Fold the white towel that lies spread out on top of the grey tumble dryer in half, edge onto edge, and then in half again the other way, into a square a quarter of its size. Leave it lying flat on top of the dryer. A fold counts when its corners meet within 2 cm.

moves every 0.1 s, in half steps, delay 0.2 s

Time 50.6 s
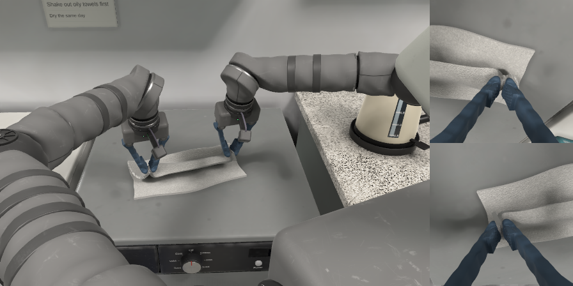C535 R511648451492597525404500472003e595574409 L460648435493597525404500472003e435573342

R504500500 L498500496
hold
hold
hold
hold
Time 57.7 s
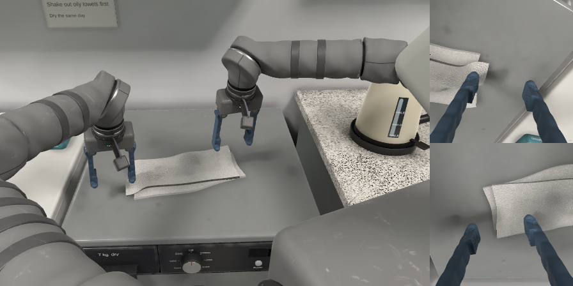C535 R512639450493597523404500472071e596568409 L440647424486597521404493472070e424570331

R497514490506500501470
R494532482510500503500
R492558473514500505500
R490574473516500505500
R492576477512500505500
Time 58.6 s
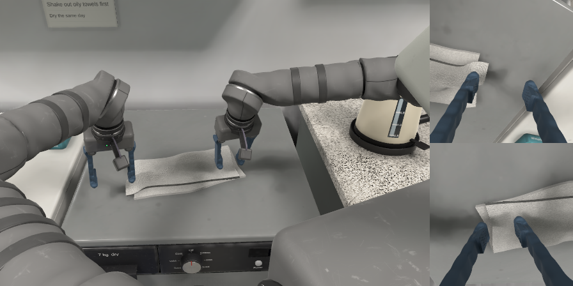C535 R511652445490594532404500472041e598575409 L440647424486597521404493472070e424570331

R500516500
hold
R500506500
hold
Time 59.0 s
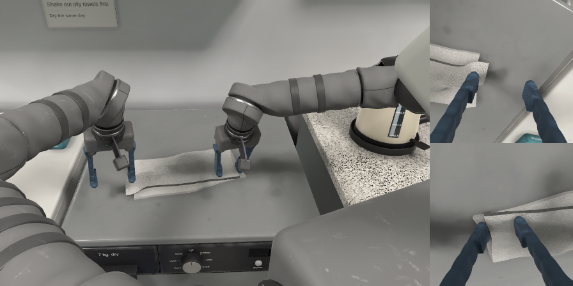C535 R510657445490594533404500472041e597578409 L440647424486597521404493472070e424570331

hold
hold
R490502497500500498490
R481502494500500498490
R475502492500500500490e476508496
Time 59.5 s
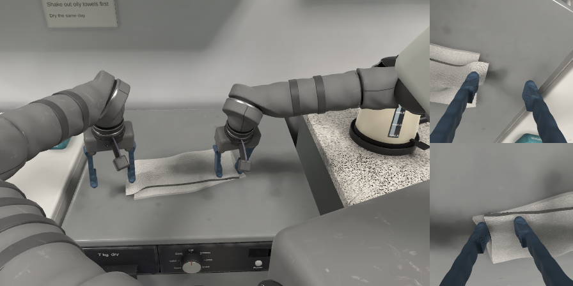C535 R510657445490594533404499472041e597578409 L440647424486597521404493472070e424570331

R475502492500500500500e478510496
R484502495500500500490
R490500497500500500490
R496500498500500500490
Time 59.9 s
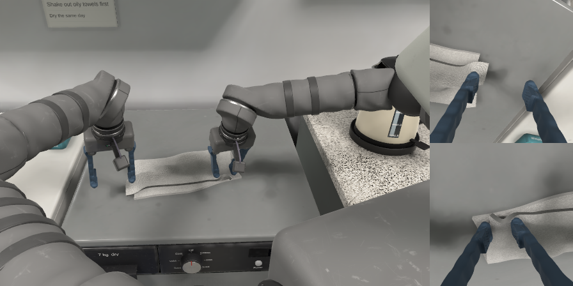C535 R507657444490594533404500472025e594579408 L440647424486597521404493472070e424570331

R498500500500500500490
R500502500500500500494
R500502500500500500494
hold
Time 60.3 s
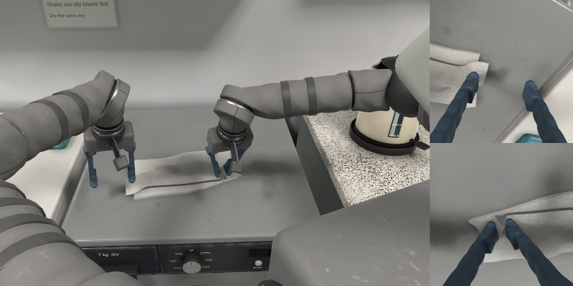C535 R506657443490594533404500472007e593579408 L440647424486597521404493472070e424570331

hold
R502496500500500498500
R502486502498500496490
R502472502495500494500
R502462504495500492500
R503460506495500490500
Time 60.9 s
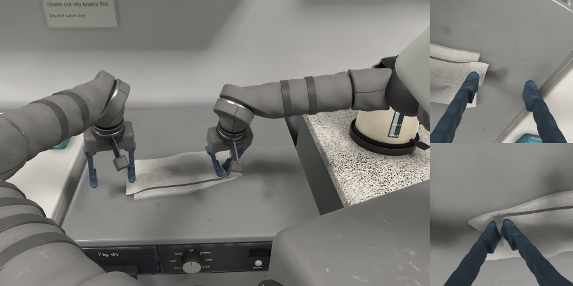C535 R506656443491594533404500472004e593579408 L440647424486597521404493472070e424570331

R505464506495500488500
R505474506495500490500
R505480506495500492500
R502488504497500494500
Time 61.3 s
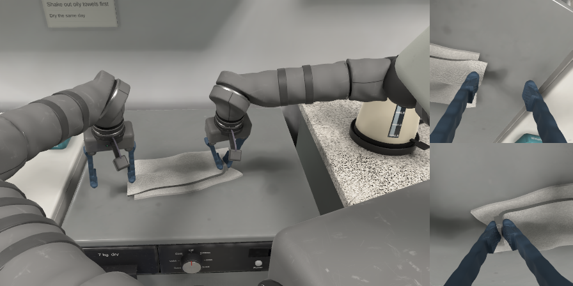C535 R506651444495595530404504472003e590574408 L440647424486597521404493472070e424570331

hold
hold
hold
hold
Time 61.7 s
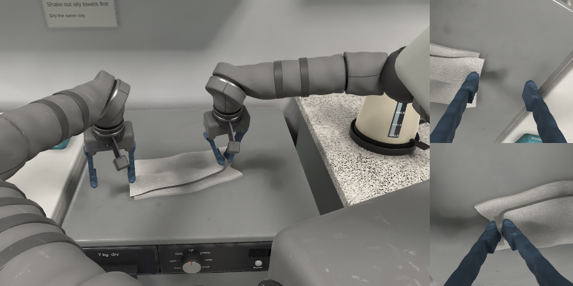C535 R507648445498596528404507472003e588572408 L440647424486597521404493472070e424570331

R500500500500500500540 L500500500500500500486
R500500500500500500540
R500500500500500500540
R500500500500500500540
R500500500500500500540
hold
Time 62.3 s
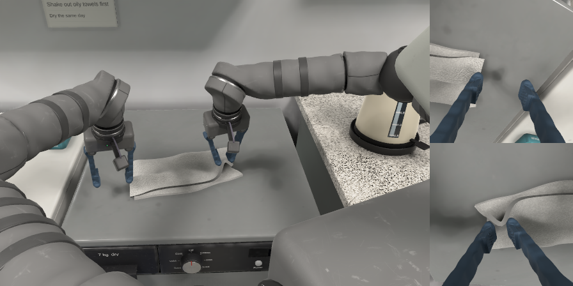C535 R507648445499596528404507472030e588571408 L440647424486597521404493472056e424570331

hold
hold
L500496500
R500498500 L500490500
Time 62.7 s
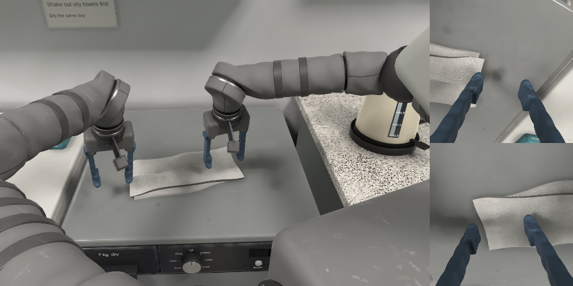C535 R507648445499596528404507472070e588571408 L440647424486597521404493472056e424570331

R500492500 L500474500
R500482500 L500456500
R506466501 L521452508504500500500
R518448502500502500500 L558466523508500501500
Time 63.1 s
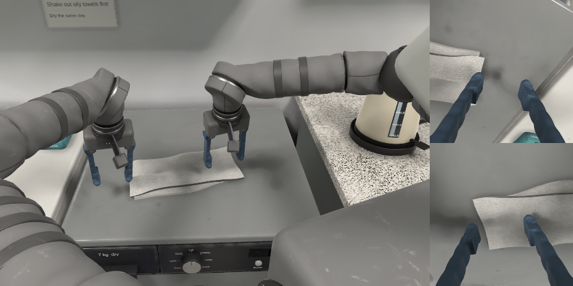C535 R507648445499596528404507472070e588571408 L440645424486597521404493472056e424569331

R537440507500506500500 L594484538512500505500
R557442511500510500500 L617494548515502507500
R577454513500514500500 L623496549517502507500
R590462516500518500500e577478505 L625498549517502507500
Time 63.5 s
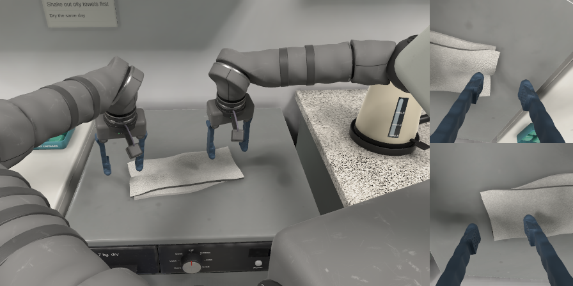C535 R510640445499596529404507473070e591567408 L449639427485596525404493472056e426566333

R598470517500520500500e583484505 L625498549516502505500
R602472519498520500500e584486501 L625498549516500505500
R604474519498520498500e584484497 L625498549518500504500
R604474519498520498500 L625498549519500506500
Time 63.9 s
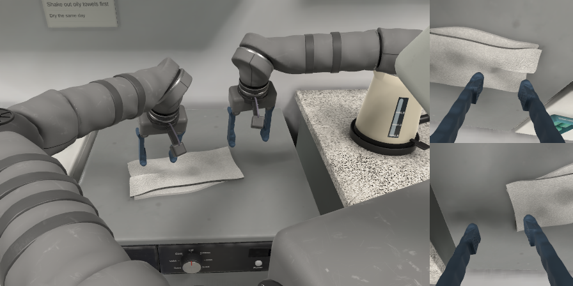C535 R524634448501596529402506482070e602563409 L469639435482592534404492472056e435566342

R604474519500518498500 L625500549519502506500e585516553
R604474519500518500500 L625500549517502507500
R604474519500518500500 L621504548516502505500
R604474519500520500500 L614510544516502505500
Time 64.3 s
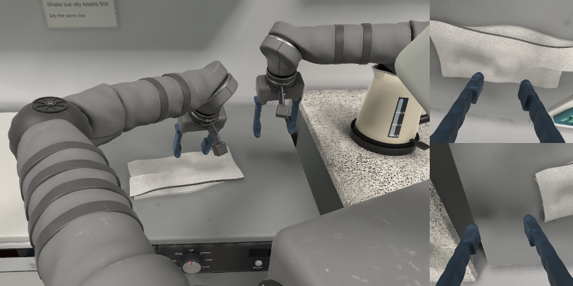C535 R541629451505596528400507493070e616560409 L488639443479588542405491471056e448567351

R596474516500518498500 L596520536516502505500e581510533
R584478515500516498500 L571530528e568510524
R567482510500512498500 L546536518
R551488510500510500500 L523540510
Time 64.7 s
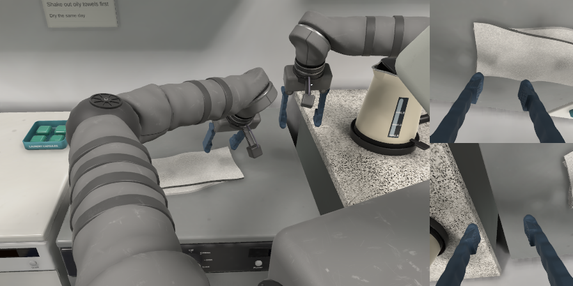C535 R557625454507596528400507503070e628558406 L506641450477584550405491471056e462570358

R535492505 L510534503
L502524500
R508498501
hold
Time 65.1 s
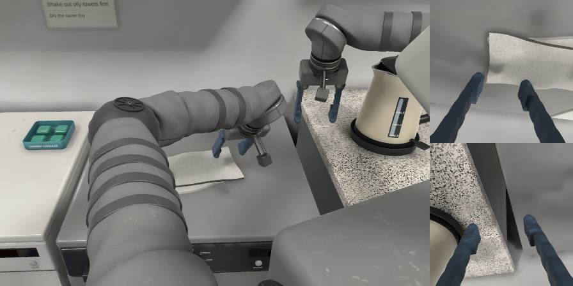C535 R565623455509596527401507508070e635556404 L510647452477583551405491471056e469572360

hold
hold
L500502502
L497514510
L494530521
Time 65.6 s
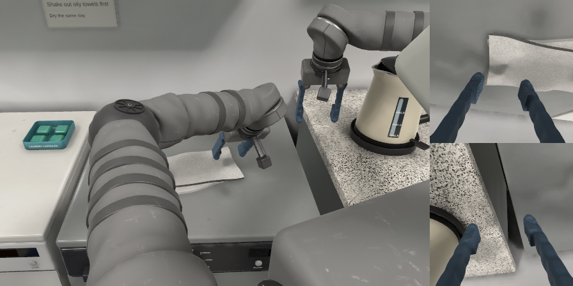C535 R566623455509596527401507508070e636556404 L510647452477583551405491471056e469573360

L491542529
L491548531
L492544525
L495540516
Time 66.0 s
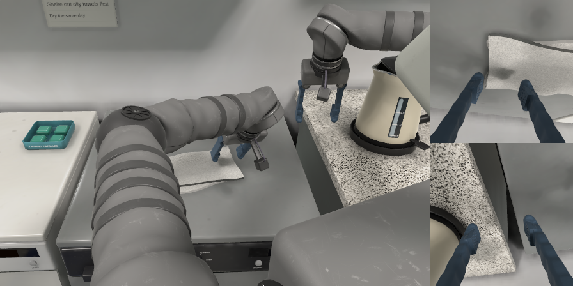C535 R565623455509596527401507508070e636556404 L509652455477583551405491471056e471576361

L499532510
L500528504
L498524502
hold
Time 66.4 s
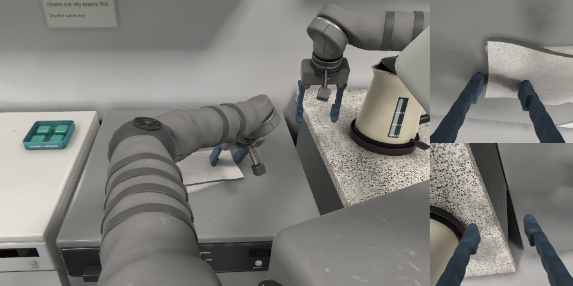C535 R565623455509596527401507508070e636556404 L509657458477583551405491471056e474581361

L498518500
L498514500
L498510500
hold
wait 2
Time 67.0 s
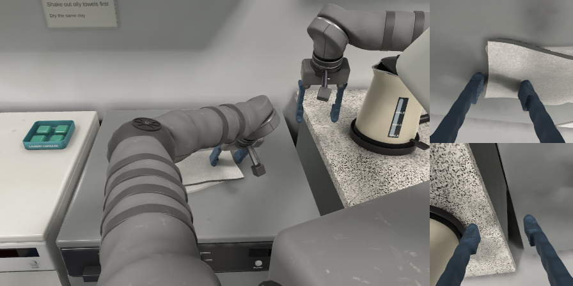C535 R566623455509596527401507508070e636556404 L509657458477583552405492472056e474581361

L486512497500500500460
L471512492500500500460
L461514489500500500460
L457514488
L465514491
hold
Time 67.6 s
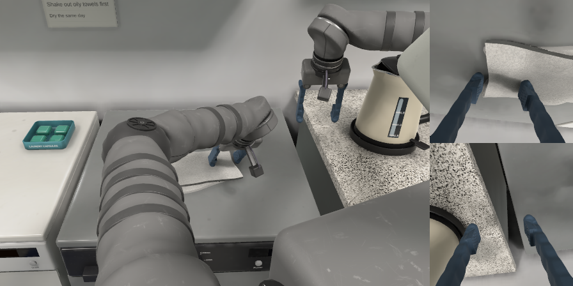C535 R566623455509596527401507508070e636556404 L507657457478582553404492472056e471580360

hold
L490514499498498500460
L502514498498500500490
L504512498498500500492
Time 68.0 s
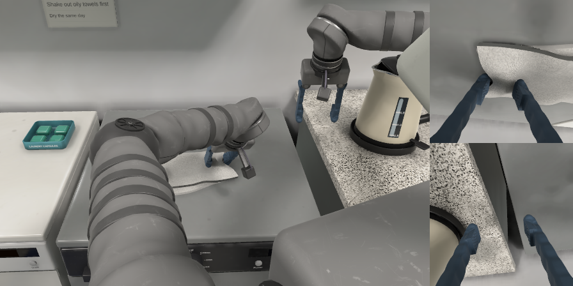C535 R565623455509596527401507508070e636556404 L502658456477582552405491472024e468580359

R500500500 L502512498500500498492
L504512500500500498495
hold
hold
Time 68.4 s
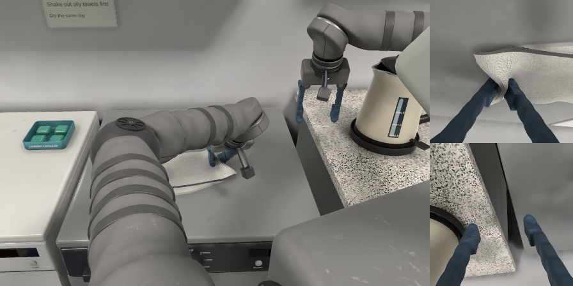C535 R565623455509596527401507508070e636556404 L502658456476582552405490472008e468580360

hold
hold
hold
L500498498500500496500
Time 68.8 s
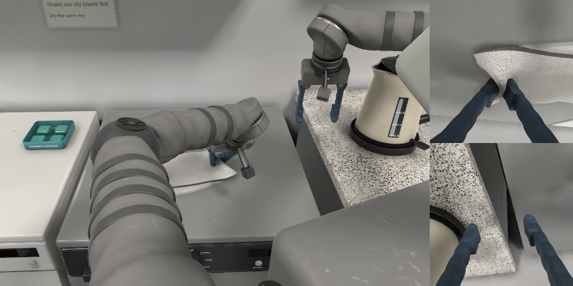C535 R565623455509596527401507508070e636556404 L502658456476582552405491472005e468580360

L496484496499500494490
L490462495501500492500
L484446495503500490500
R500500500 L479442494505500486500
L477450494505500484500
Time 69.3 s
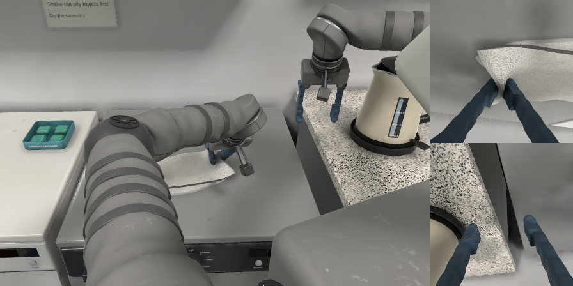C535 R565623455509596527401507508070e636556404 L502655456479583552404493472004e466579359

L484468495503500486500
hold
L496494500502500496500
hold
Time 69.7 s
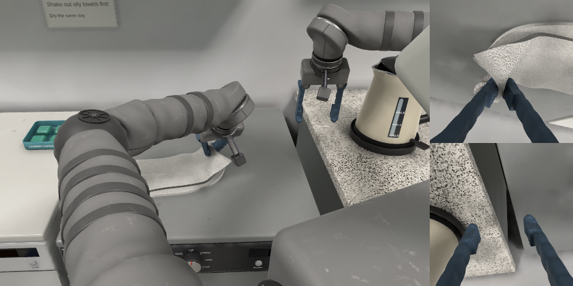C535 R565623455509596527401507508070e636556404 L498647455485583554404501471004e458575356

L498500500
hold
hold
L490488497501500492500
L475476492505500484500
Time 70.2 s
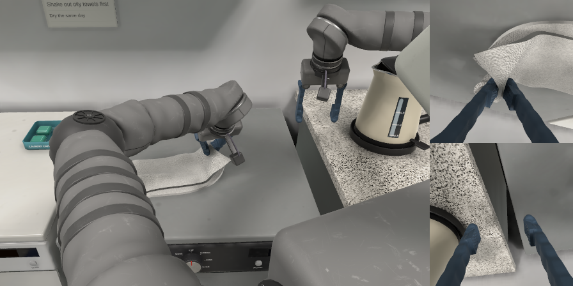C535 R565623455509596527401507508070e636556404 L498647455486583554404502471004e457575356

L455464488508500471500
L440458485511500461500e394522435
L432460484512500455500e389536421
L428464482514500453500
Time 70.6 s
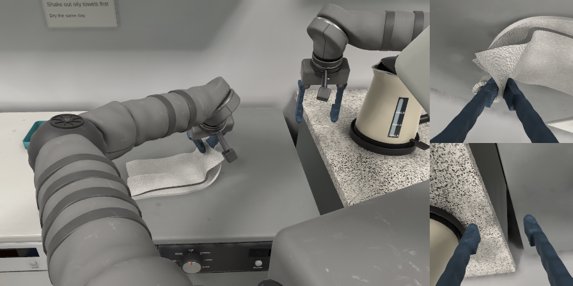C535 R565623455509596527401507508070e636556404 L494644454493582556405511471004e451574353

L426474480516500452500
L424486479516500452500
L420502479516500452500
L416516477514500453500
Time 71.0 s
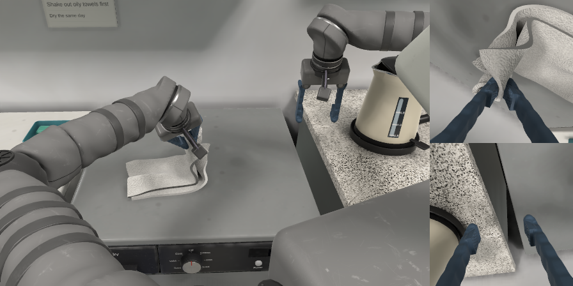C535 R565623455509596527401507508070e636556404 L483638451513577562411537473004e434580340

L410532478514500455500
L408546476514500457500
L414550477513500465500
L426550480510498475500
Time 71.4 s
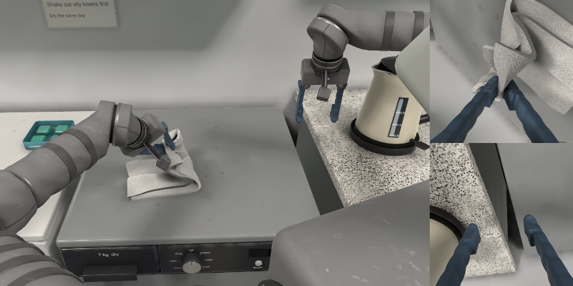C535 R565623455509596527401507508070e636556404 L470641447532567567423560477004e423590326

L445542487507498483500
L461534489
L477522494501500494500
L488512497
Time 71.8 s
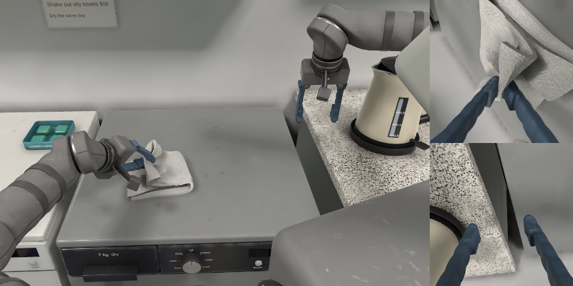C535 R565623455509596527401507508070e636556404 L458648444540558571432571480004e420600316

hold
hold
hold
hold
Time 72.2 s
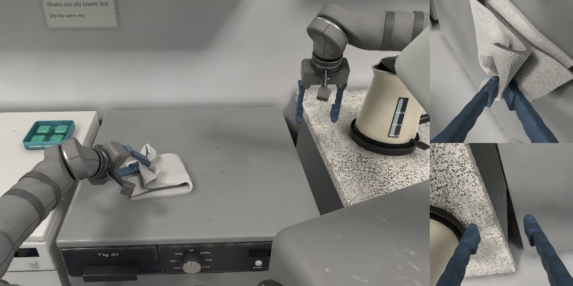C535 R565623455509596527401507508070e636556404 L456651444541558571434572480004e420602315

R500498496 L500500500500500500536
R501496490498498500500
R502494478498496500500 L500496500
R501492468496494500500 L498492498
R502488454496492502500 L477488492496502502500
R501484446494488503500 L455484486493502507500
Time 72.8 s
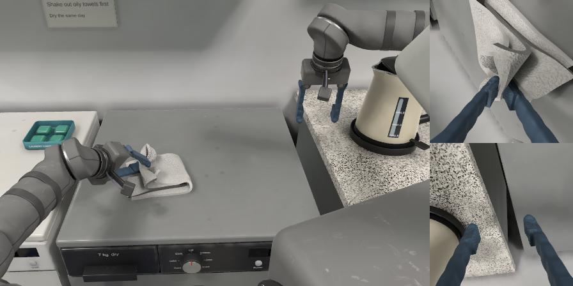C535 R565623454508596527401507507070e636556403 L456651444541558571433572480007e420602315

R502482436494486503500 L436476476487504513500
R502480430492484503500 L433468468480506520500
R503480421492484503500 L443458465474508526500
R503478419490484503500 L459452463469510531500
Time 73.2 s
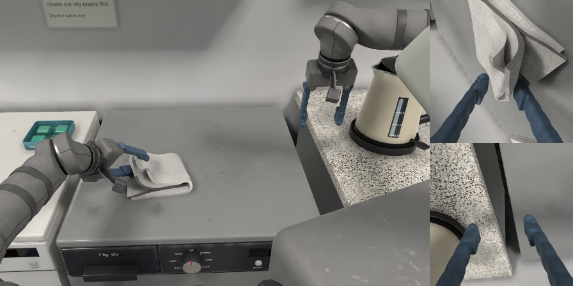C535 R566620446506597525400506502070e640555402 L451648442540561569431569478040e419599314

R505478417490484503500 L475448462467512533500
R503476417490482503500 L486444459465512535500
R503478417492482503500 L496442454463512535500
R503480419492484503500 L504440451463510535500
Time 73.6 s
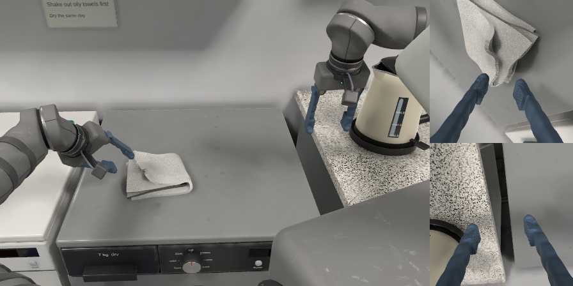C535 R566617434502598521400504492070e646553399 L443641436533576557421555473040e416586316

R503480425492486503500 L509440447463510535500
R502480432492486503500 L515442444463510535500
R503484442492488503500 L514446449467510531500
R502488450494490501500 L514454455472508527500
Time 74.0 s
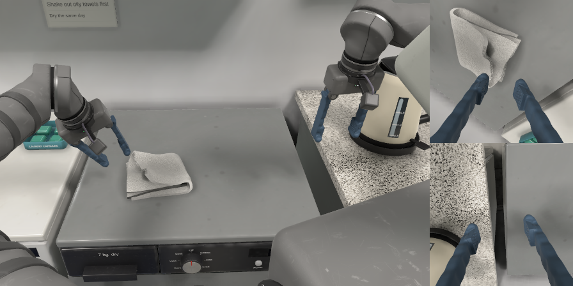C535 R567614421499598518401502483070e650552397 L443632429520590539411533470040e417572321

R501490462494492501500 L511466465478506520500
R500492472496494500500 L508476475483504516500
L507486485
L503492494
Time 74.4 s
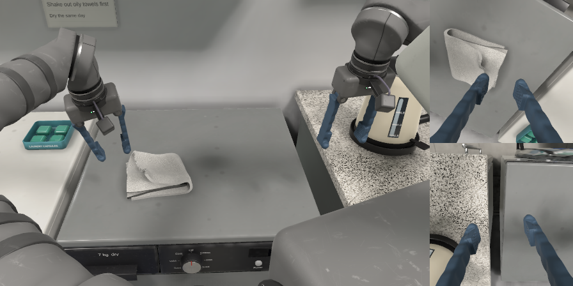C535 R567611412497599515403500477070e652551395 L445624421506597524405514470040e420560325

hold
hold
L500500500
hold
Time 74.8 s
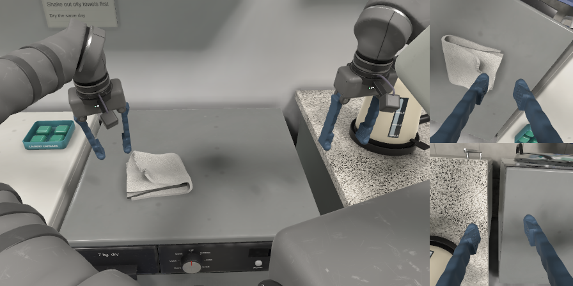C535 R567611410497599513403500476070e652551395 L445622419503598519405508471040e421557326

L507508507502500502486
L520522518507498505500
L537544537511496511500
L553564554515492515500
L562580563518490519500
L564590563520490518500
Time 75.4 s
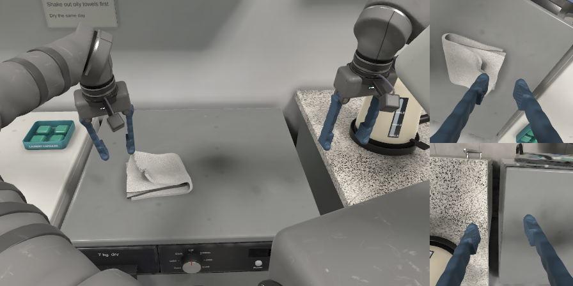C535 R567611410497599513403500476070e652551395 L448625422500598521405507470038e422559328

L553590550515492515500
L535584533
L518570517
L507554507
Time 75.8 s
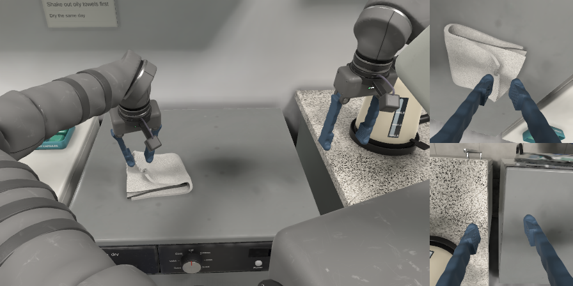C535 R567611410497599513403500476070e652551395 L457638431490595530406501466026e429565337

L504540502502500500500
L502526502
L502518500
hold
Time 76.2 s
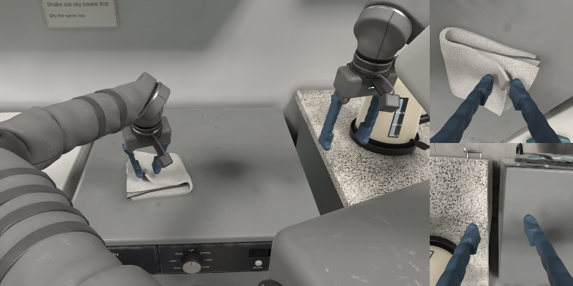C535 R567611410497599513403500476070e652551395 L459648433488594531406500465026e432571339

hold
hold
hold
L500500500500500500474
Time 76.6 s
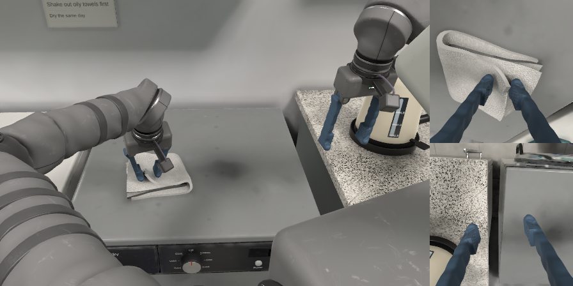C535 R567611410497599513403500476070e652551395 L460650433488594532406500465026e432572339

hold
hold
hold
hold
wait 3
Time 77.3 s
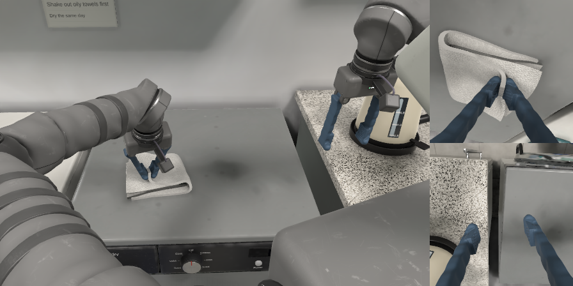C535 R567611410497599513403500476070e652551395 L460650433488594532406500465003e432572339

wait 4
L496496496503500494500
L491490493505500486500
L483486485510500475500
L476486480511500469500
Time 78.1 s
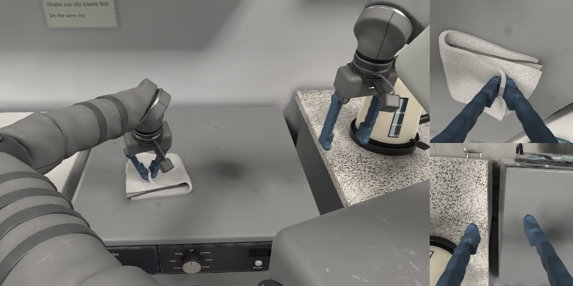C535 R567611410497599513403500476070e652551395 L460650433489594532406501465003e431572339

L472492476513500463500
L470498477515500463500
L474502480513500465500
L479504486512500473500
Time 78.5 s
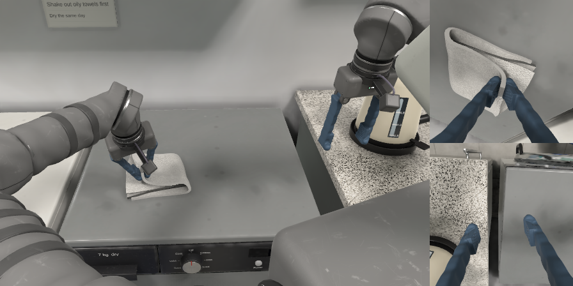C535 R567611410496599513403500476070e652551395 L456648430504592538408518465003e424575330

L487502491
L493502495503500492500
hold
hold
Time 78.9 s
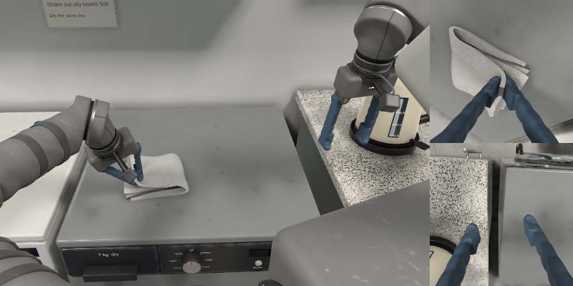C535 R567611410497599513403500476070e652551395 L453649428517589543412533466003e417580321

hold
L500500500500500500540
L500500500500500500540
L500500500500500500540
L500500500500500500540
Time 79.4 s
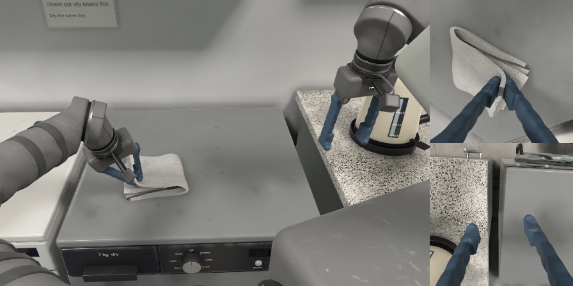C535 R567611410497599513403500476070e652551395 L453649428518588543412534467003e417580320

L500500500500500500540
L500500500500500500517
hold
hold
